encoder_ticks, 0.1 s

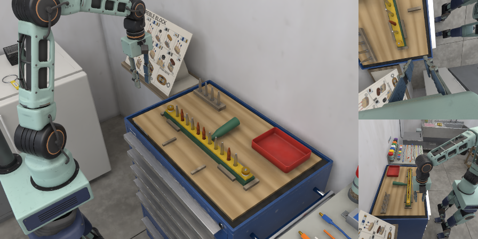R joints -32 16 -14 100 4 65 102, 460 162 193, 0 0 -100, -100 -8 0, 35. Torso joints 439. Base. Camera -55 -866 905, 43 65 -63, 81 -58 -6
1682,2230,1889,3181,2098,2790,3213,35,439,0,0,2048

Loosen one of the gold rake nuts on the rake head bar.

1687,2278,1838,3155,2128,2774,3428,35,439,0,0,2048
